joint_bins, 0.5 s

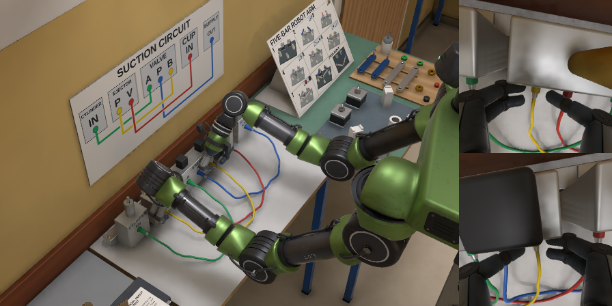R joints -10 37 74 37 -93 109, 697 -52 51, 13 -1 -99, -6 -100 0, 28, tips 0 -23 130, 12 22 131, -12 22 130. L joints 3 36 77 41 -101 100, 697 179 51, 13 1 -99, 6 -100 0, 28, tips 0 23 129, 12 -22 130, -12 -22 131. Torso joints 522. Base. Camera -97 996 1384, 41 -59 -70, -82 -57 0

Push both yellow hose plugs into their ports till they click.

123 78 234 116 128 120 57 128 128 128 128 128 128 128 128 128 135 79 230 135 128 115 56 128 128 128 128 128 128 128 128 128 128 128 128 128
